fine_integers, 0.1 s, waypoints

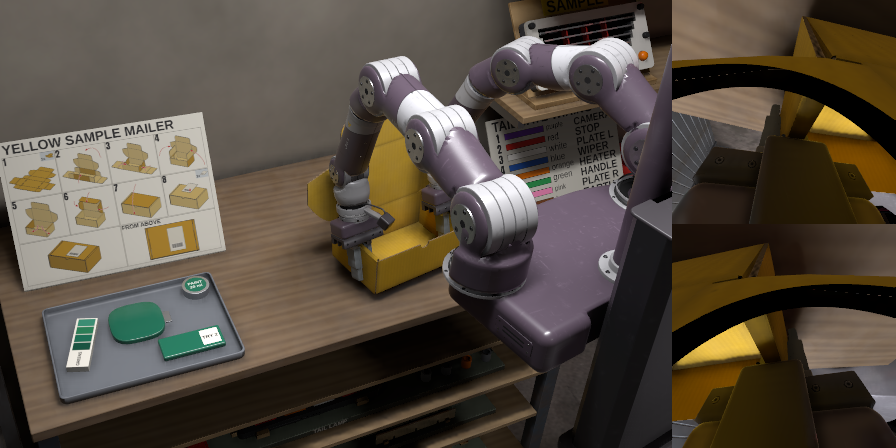R 436 -92 891, -26 0 -97, 2 -100 0, 14. L 436 139 895, -28 1 -96, -1 -100 0, 13. Base. Camera -667 990 2050, 65 -46 -60, -56 -83 3
43634,-9156,89133,-31151,-265,4049,1388,43612,13912,89513,-31027,148,4505,1346,0,0,0

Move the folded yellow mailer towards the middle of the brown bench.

45273,-13004,89100,-31228,-293,4167,1176,45238,10155,89413,-31055,30,4362,1141,1,2,8
